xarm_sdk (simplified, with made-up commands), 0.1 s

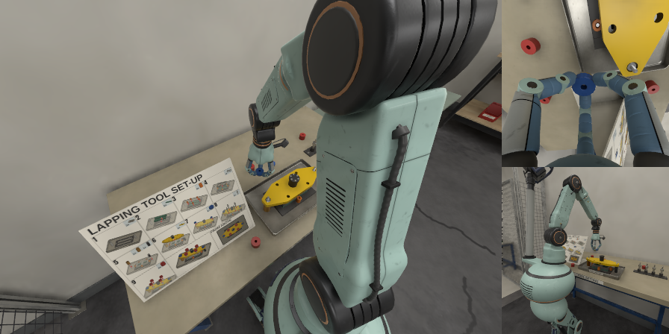R 371 -109 154, 2 0 -100, -74 67 -2, 24, tips 0 -22 146, 16 9 146, -17 10 146. Base. Camera 35 166 694, 53 -37 -77, -57 -82 0
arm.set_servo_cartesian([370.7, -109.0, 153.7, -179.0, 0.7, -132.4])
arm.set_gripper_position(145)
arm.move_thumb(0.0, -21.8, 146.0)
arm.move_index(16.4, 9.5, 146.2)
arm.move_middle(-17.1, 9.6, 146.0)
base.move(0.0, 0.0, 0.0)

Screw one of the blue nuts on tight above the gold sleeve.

arm.set_servo_cartesian([326.6, -100.4, 150.7, -179.4, 0.1, -127.9])
arm.set_gripper_position(55)
arm.move_thumb(0.0, -7.5, 139.6)
arm.move_index(-1.4, -1.0, 136.0)
arm.move_middle(-0.6, -1.8, 137.0)
base.move(0.0, 0.1, 0.0)
